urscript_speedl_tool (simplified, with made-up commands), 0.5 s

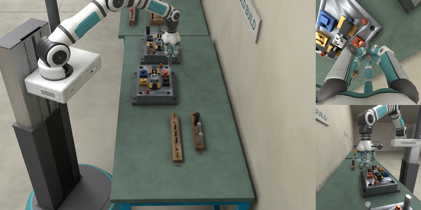R 85 1126 1801, 0 100 0, 97 0 -24, 14, tips 0 -15 146, 14 -5 147, 9 12 146, -9 12 146, -15 -4 147. Base. Camera 2164, 1 64 77, 100 -1 0

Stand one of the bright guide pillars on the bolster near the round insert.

speedl(in_tool([0.067, -0.045, 0.037, 0.00, 0.00, 0.00]), a=5)
rq_move(255)
set_thumb([0.000, 0.000, 0.000])
set_index([0.000, 0.000, 0.000])
set_middle([0.000, 0.000, 0.000])
set_ring([0.000, 0.000, 0.000])
set_little([0.000, 0.000, 0.000])
set_base([0.000, 0.000, 0.000])
